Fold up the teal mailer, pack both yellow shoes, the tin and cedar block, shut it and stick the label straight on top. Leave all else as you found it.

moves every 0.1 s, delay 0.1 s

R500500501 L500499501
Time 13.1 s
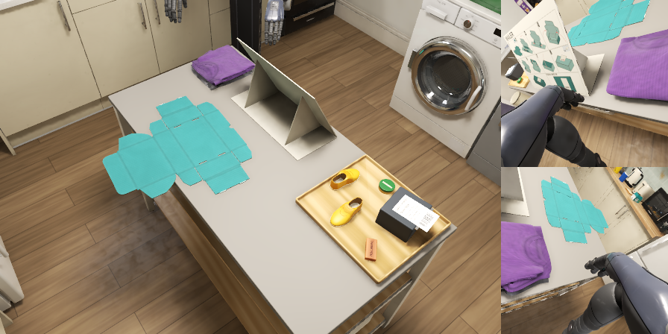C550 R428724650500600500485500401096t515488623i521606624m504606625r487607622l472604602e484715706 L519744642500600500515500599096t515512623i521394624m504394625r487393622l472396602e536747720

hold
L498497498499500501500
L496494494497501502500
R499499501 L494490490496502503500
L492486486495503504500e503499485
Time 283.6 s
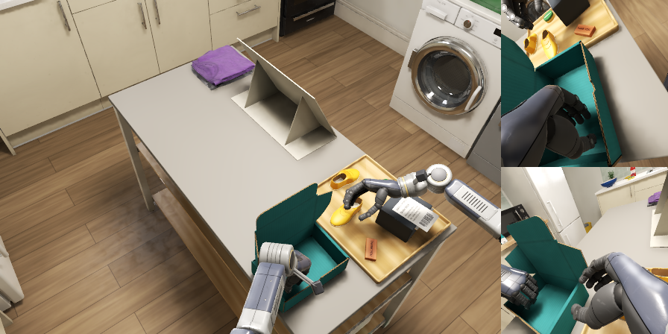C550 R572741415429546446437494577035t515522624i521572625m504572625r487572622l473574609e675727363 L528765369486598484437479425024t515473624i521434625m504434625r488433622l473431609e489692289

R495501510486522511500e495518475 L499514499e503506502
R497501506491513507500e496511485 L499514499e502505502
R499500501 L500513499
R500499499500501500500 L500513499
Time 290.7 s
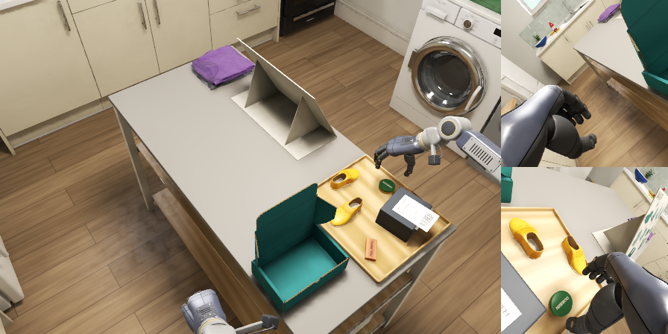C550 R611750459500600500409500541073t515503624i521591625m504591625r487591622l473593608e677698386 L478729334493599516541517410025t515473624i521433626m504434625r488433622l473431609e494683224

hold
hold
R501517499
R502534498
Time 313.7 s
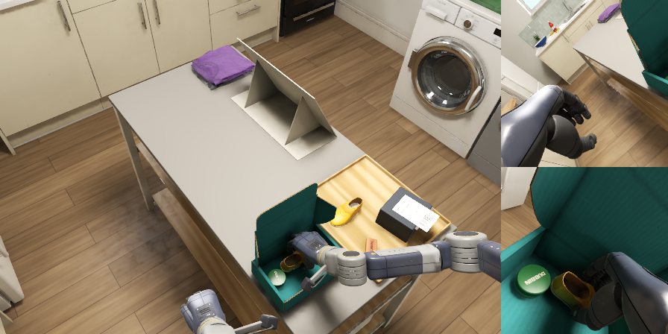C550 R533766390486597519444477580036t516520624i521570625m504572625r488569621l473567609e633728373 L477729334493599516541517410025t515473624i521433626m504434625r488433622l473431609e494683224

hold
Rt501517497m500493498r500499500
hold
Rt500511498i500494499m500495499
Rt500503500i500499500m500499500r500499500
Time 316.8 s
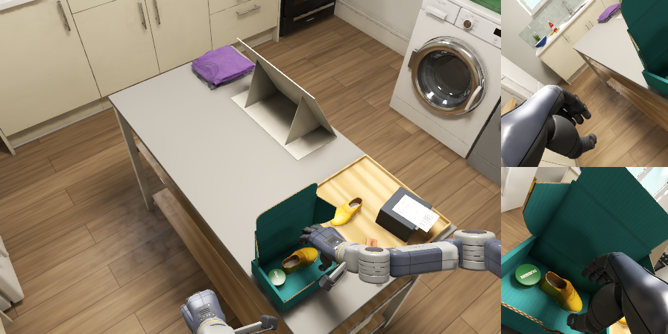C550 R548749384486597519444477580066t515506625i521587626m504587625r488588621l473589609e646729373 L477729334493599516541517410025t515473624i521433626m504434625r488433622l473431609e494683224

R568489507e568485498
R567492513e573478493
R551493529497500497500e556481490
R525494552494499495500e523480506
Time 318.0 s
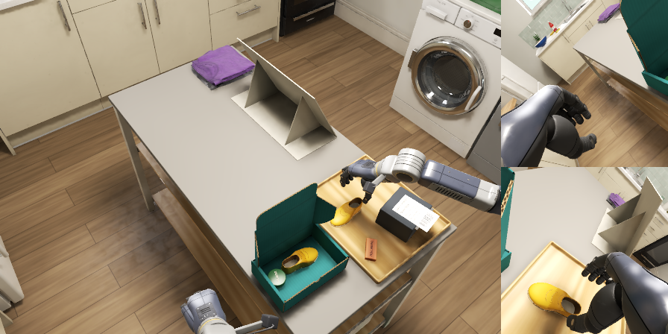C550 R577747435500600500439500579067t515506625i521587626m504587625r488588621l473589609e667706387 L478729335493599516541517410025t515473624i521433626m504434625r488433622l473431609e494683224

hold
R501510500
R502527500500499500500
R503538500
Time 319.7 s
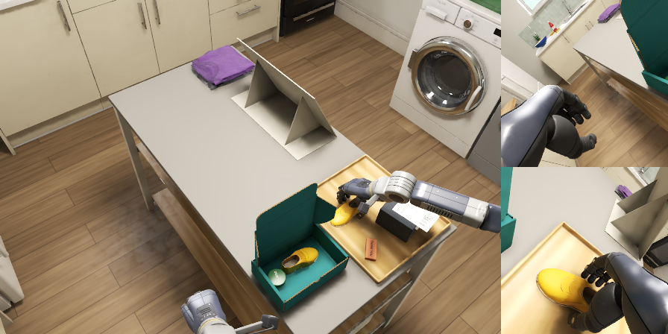C550 R577768435500600500438500579057t515510625i521583626m504581625r488582621l473582611e666715381 L478729334493599516541517410025t515473624i521433626m504434625r488433622l473431609e494683224

Rt500504500i500495500m500495500r500495500l499505498
Rt500504500i500495500m500495500r500495500l499508498
Rt500504500i500495500m500495500r500495500
Rt500504500i500495500m500495500r500495500
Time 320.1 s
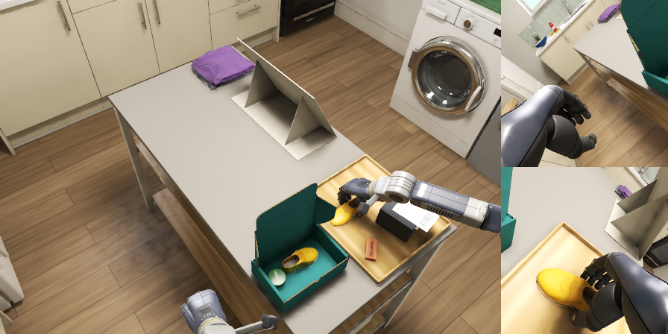C550 R577768435500600500438500579046t515515625i521576626m504575625r488575621l473588610e666715381 L478729334493599516541517410025t515473624i521433626m504434625r488433622l473431609e494683224

Rt500504500i500494500m500495500r500495500
Rt500505500i500494500m500495500r500496500
Ri500494500m500495500r500496500
Rt500499500i500499500m500495500r500496500
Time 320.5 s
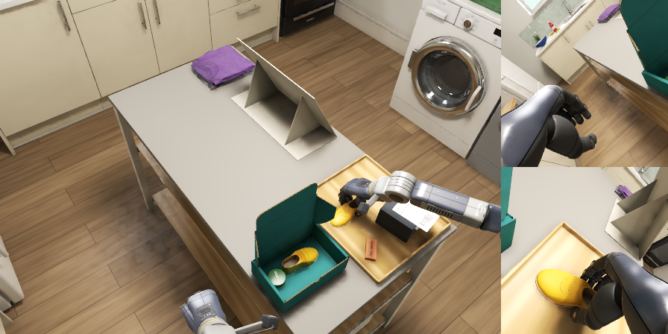C550 R577768436500600500438500579037t515518625i521571626m504569626r488570621l473590609e666715381 L478729334493599516541517410025t515473624i521433626m504434625r488433622l473431609e494683224

Rt500503499i500497499m500499499r500494500
Rt501511498i500494498m500499499
Rt501519497i500491498m500498499
Rt501520496i500491498m500496499l500499500
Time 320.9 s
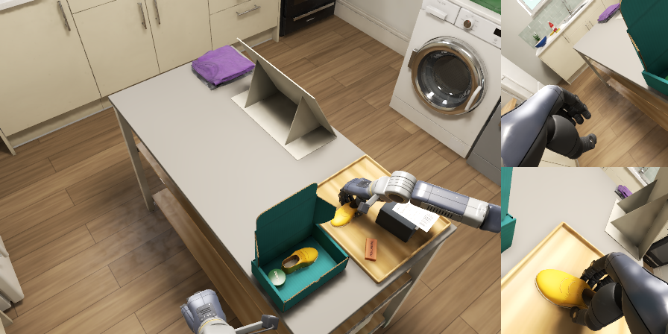C550 R577768435500600500438500579036t515519624i521570625m504568625r488565622l472590609e666715381 L478729334493599516541517410025t515473624i521433626m504434625r488433622l473431609e494683224

Ri500490498r500498499
Rr500497499
Ri499489498l500499500
Rr500498499l500498501
hold
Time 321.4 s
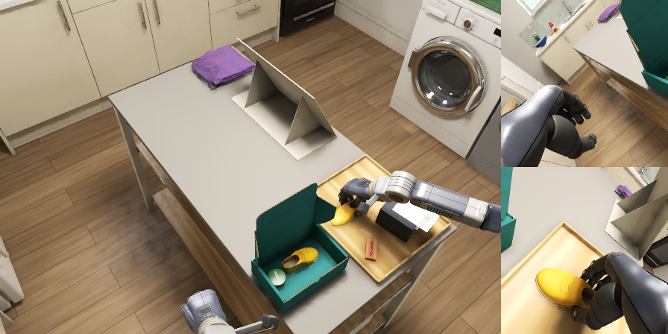C550 R577768435500600500438500579035t516520624i521571626m504568625r487565621l473589609e666715381 L478729334493599516541517410025t515473624i521433626m504434625r488433622l473431609e494683224

hold
Rt500517496l500501500
hold
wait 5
R501496499
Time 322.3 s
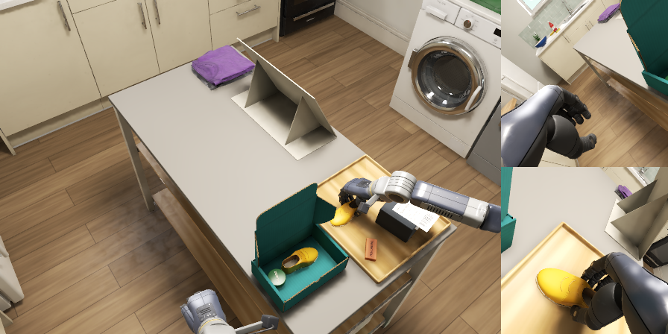C550 R577768435500600500438500579035t515520624i521571626m504568625r487565621l472588610e666715381 L478729334493599516541517410025t515473624i521433626m504434625r488433622l473431609e494683224

R501489499
R500478500
R500467500e502485510
R501469499
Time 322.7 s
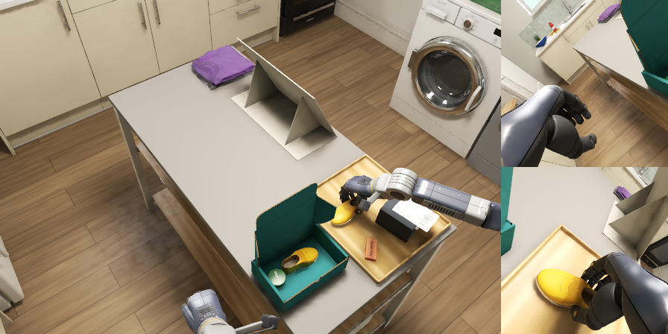C550 R577762436500600500439499579035t515520624i521571626m504568625r487565621l472588610e667711383 L478729334493599516541517410025t515473624i521433626m504434625r488433622l473431609e494683224

R501484499
hold
hold
hold
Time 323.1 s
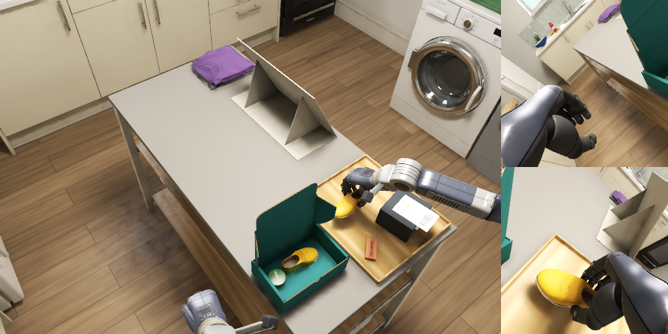C550 R577756436500600500438500579035t515520624i521571626m504568625r487565621l472588610e667710384 L478729334493599516541517410025t515473624i521433626m504434625r488433622l473431609e494683224

R501482483499500499500
R501466465497501498500t499517496m501495498l500502499
R501467453496502497500e504490504
R501478446496501497500e500493503
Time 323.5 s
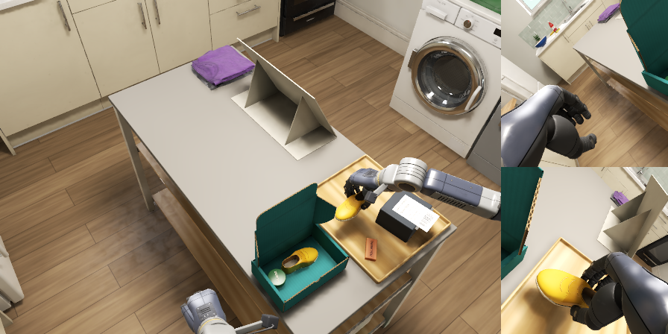C550 R578746423502600497440504580035t515520624i521570626m504568625r487565621l473587610e669707385 L478729334493599516541517410025t515473624i521433626m504434625r488433622l473431609e494683224

R501490439495501496500e498501500
R500498434494502496500e492506500
R494502437494502496500
R486504445495501496500
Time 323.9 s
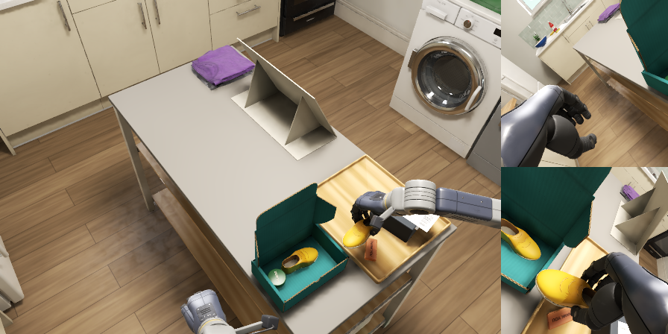C550 R577744396507599490442512581035t515520624i521570626m504568625r487565621l473587610e666709385 L478729334493599516541517410025t515473624i521433626m504434625r488433622l473431609e494683224

R469505462497501497500
R454506479498501499500e446499513
R449508491498500499500e447495511
R451509497e453495506
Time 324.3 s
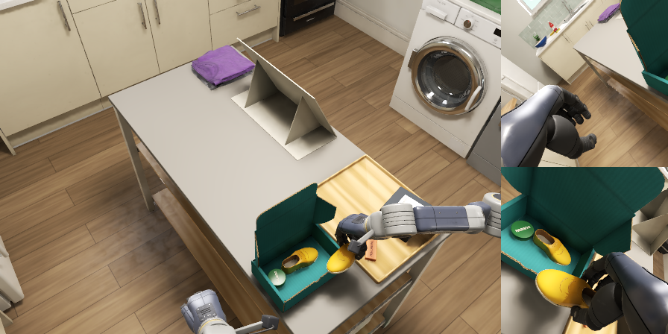C550 R560747385510598486443517581035t515520624i521570626m504568625r487565621l473587610e645710389 L477729334493599516541517410025t515473624i521433626m504434625r488433622l473431609e494683224

R458512502e461497501
R466515504
R481523503
R495530501
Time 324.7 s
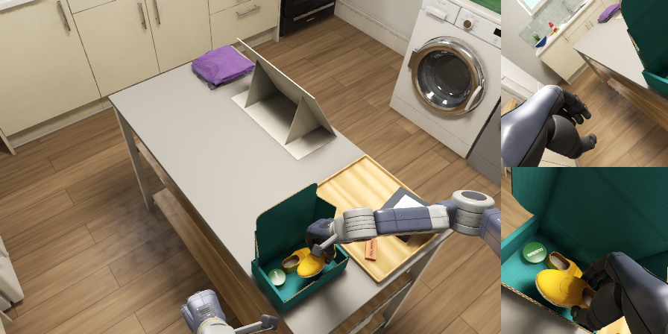C550 R545754386511598485443518580035t515520624i521570626m504568625r487565621l473587610e631710388 L477729334493599516541517410025t515473624i521433626m504434625r488433622l473431609e494683224

R502530501
R503526501e505509495
R502521500e503506496
R501515500e502505496
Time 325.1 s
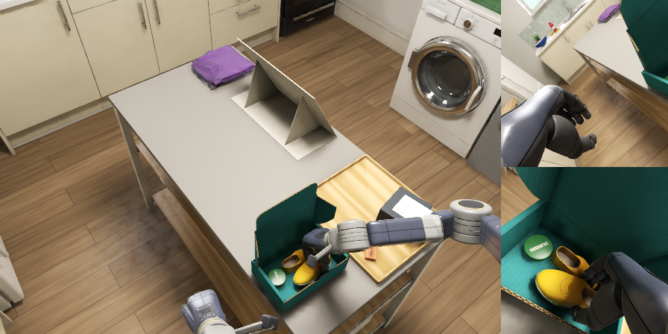C550 R545766386511598486443518580035t515519624i521570626m504568625r487565621l473587610e633714386 L478729334493599516541517410025t515473624i521433626m504434625r488433622l473431609e494683224

R501508500t501517497m500496499e501503498
hold
hold
hold
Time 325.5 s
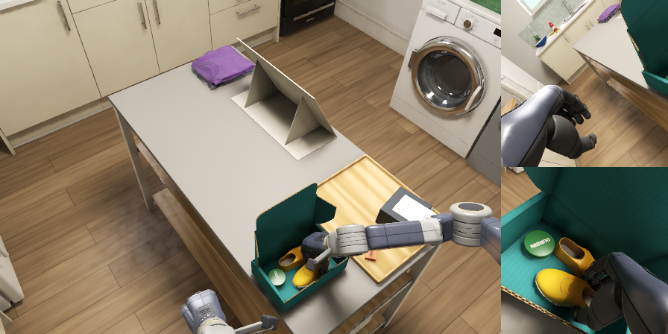C550 R545768386510598486443518580035t515519624i521570626m504568625r487565621l473587610e633715385 L477729334493599516541517410025t515473624i521433626m504434625r488433622l473431609e494683224

Rt501513498i500492498m500497499r500499500l500502499
Rt500504500i500497500m500499500l500501500
Rt500499500i500501500m500501500r500501500
Rt500498500i500502500m500502500r500502500l500503499
Rt500497500i500504500m500504500r500504500l500504499
Rt500497500i500504500m500504500r500505500l500504499
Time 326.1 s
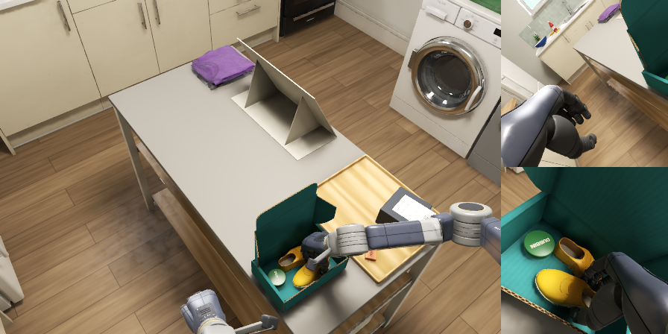C550 R545768386510598486443518580039t514517624i521571626m504570625r487567621l473588610e633715385 L477729334493599516541517410025t515473624i521433626m504434625r488433622l473431609e494683224

Ri500504500l500502499
Rt500501500m500502500l500498501
Rl500496501
Rl499499500
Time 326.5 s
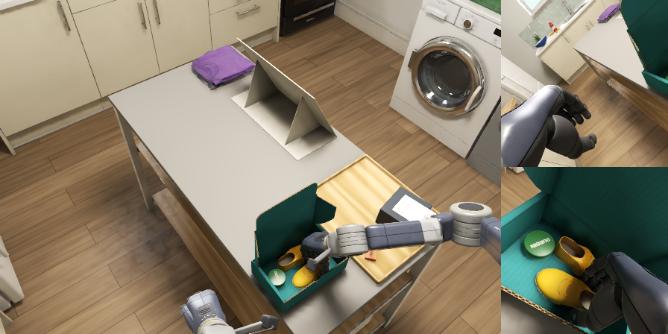C550 R545768386510598486443518580044t515515625i521575626m504574625r487571621l473588610e633715385 L477729334493599516541517410025t515473624i521433626m504434625r488433622l473431609e494683224

Rl500495501
Rl500494500
hold
Rl500494500
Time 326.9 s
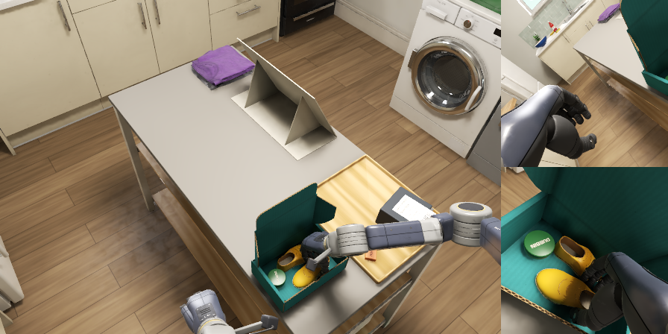C550 R545768386510598486443518580044t515516625i521576626m504574625r487571621l473581610e633715385 L477729334493599516541517410025t515473624i521433626m504434625r488433622l473431609e494683224

Rl500495500
R501495500t500497500i500505500m500505500r500506500l501500500
R501471500t500496500i500507500m500507500r500510500l500505499
R504448499i500505500l500506499e497481512
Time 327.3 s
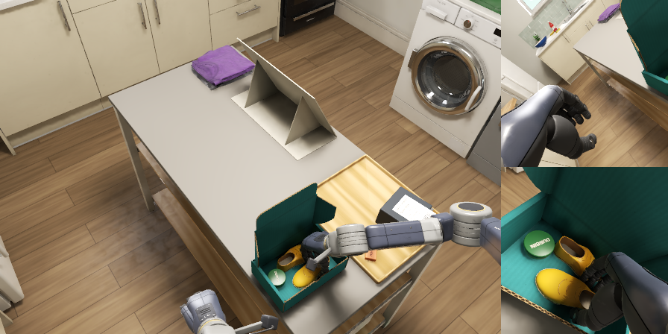C550 R545766386510598486443518580047t515515625i521578626m504576625r487574621l473578610e633714386 L477729334493599516541517410025t515473624i521433626m504434625r488433622l473431609e494683224

R522450496l499505499e513485511
R543465494r500502500e533494506
R558478499e550501499
R564487506e560503493
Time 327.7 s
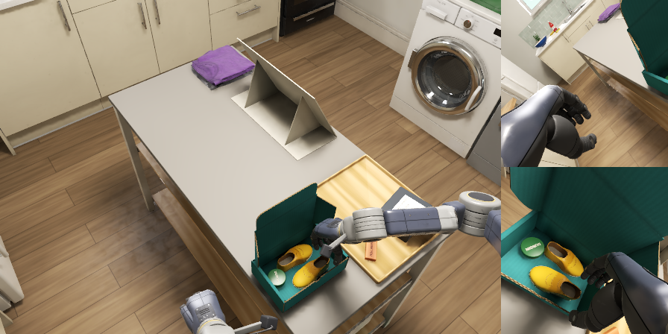C550 R557747385510599486443517580054t515512625i521581626m504581625r487581621l472583609e646710389 L477729334493599516541517410025t515473624i521433626m504434625r488433622l473431609e494683224

R559494511500495501500e562502486
R548498513501489502500e559500481
R531503513502482503500e550498480
R518507513503475504500e540497481
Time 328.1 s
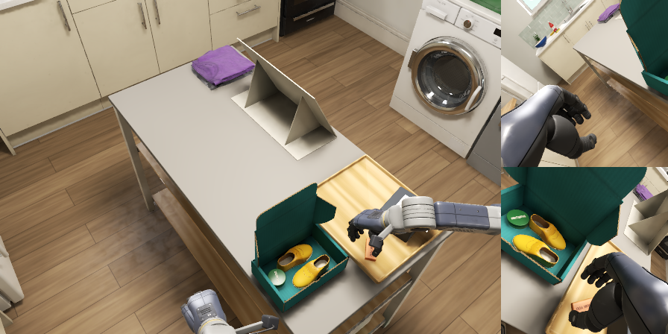C550 R579745390508599489434514574054t515512625i521581626m504581625r487582621l472584609e671710382 L478729334493598516541517410025t515473624i521433626m504434625r488433622l473431609e494683224

R513508514504472505500e534495483
R513508514504472506500e530493484
R513509514504472506500e525492486
R512508513504474506500
